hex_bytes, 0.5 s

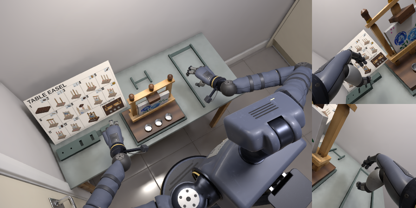R 202 1236 657, -30 91 29, -62 -42 67, 50, tips 15 14 124, 23 79 125, 7 80 125, -10 40 66, -21 39 59. L -162 1197 367, -13 93 35, 32 37 -87, 38, tips 15 -20 124, 23 -73 126, 6 -73 125, -10 -41 66, -22 -40 59. Base. Camera 1405, 1 92 39, 100 -1 0

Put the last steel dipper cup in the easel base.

7AD8307E27EB8007A2795800800800800800800800800800800800800800800800800800800800800800986800800800800800800800800800800800800800800800800800800
